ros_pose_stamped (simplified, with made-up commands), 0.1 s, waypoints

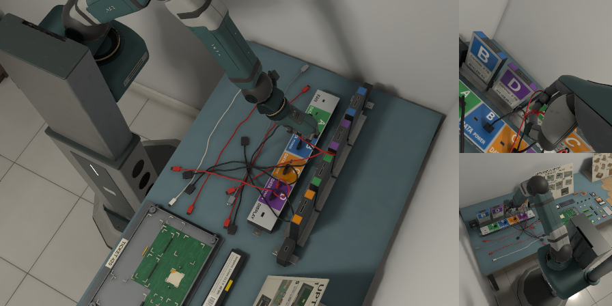R 134 -563 172, 2 -2 -100, 8 -100 3, 0, tips 18 34 107, 19 52 109, 6 45 63. Base. Camera -503 -794 1431, 36 27 -89, 48 -87 -7
pose: {position: {x: 0.1342, y: -0.5633, z: 0.1719}, orientation: {x: 0.999, y: 0.041, z: 0.011, w: 0.012}}
gripper: {position: 0.0000}
thumb: {thumb_x: 0.0182, thumb_y: 0.0343, thumb_z: 0.1072}
index: {index_x: 0.0191, index_y: 0.0523, index_z: 0.1091}
middle: {middle_x: 0.0063, middle_y: 0.0451, middle_z: 0.0629}
base: {forward: 0.0000, left: 0.0000, turn_left: 0.000}

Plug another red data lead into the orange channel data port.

pose: {position: {x: 0.1360, y: -0.5638, z: 0.1720}, orientation: {x: 0.999, y: 0.041, z: 0.010, w: 0.012}}
gripper: {position: 0.0008}
thumb: {thumb_x: 0.0208, thumb_y: 0.0551, thumb_z: 0.0936}
index: {index_x: 0.0239, index_y: 0.0314, index_z: 0.0912}
middle: {middle_x: 0.0063, middle_y: 0.0450, middle_z: 0.0628}
base: {forward: -0.0202, left: 0.0000, turn_left: 0.000}
